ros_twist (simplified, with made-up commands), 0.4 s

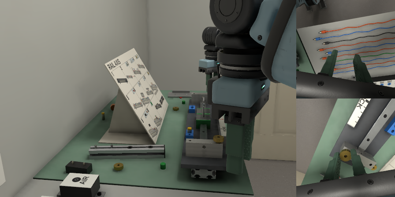R 375 -379 971, 1 0 -100, 74 67 0, 24. L 367 379 1067, -1 0 -100, 38 92 0, 36. Base. Camera 425 764 1268, 18 -94 -28, -98 -17 -3

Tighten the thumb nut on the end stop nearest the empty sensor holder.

right_twist: {linear: {x: 0.000, y: -0.002, z: 0.000}, angular: {x: 0.02, y: 0.01, z: -2.06}}
right_gripper: {position: 0.000}
left_twist: {linear: {x: 0.000, y: 0.000, z: 0.000}, angular: {x: 0.00, y: 0.00, z: 0.00}}
left_gripper: {position: 0.036}
cmd_vel: {linear: {x: 0.000, y: 0.000}, angular: {z: 0.000}}
